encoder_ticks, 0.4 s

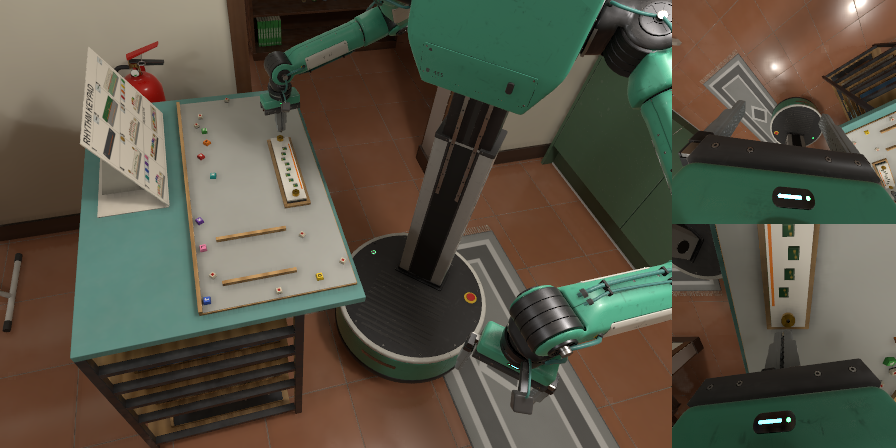R joints -52 8 44 112 -142 75 90, 58 -552 74, 0 0 -100, 81 -59 0, 2. L joints 57 41 -61 93 66 -95 44, 629 246 303, 0 0 -100, 0 -100 0, 110. Torso joints 888. Base. Camera 1039 115 1063, -57 -26 -78, -48 87 6
1461,2136,2543,3323,430,2902,3066,2,2694,2517,1350,3102,2795,963,2546,110,888,0,0,2048

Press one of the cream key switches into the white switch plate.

1467,2186,2412,3402,367,2921,2983,0,2694,2517,1350,3102,2794,963,2547,110,888,0,0,2048
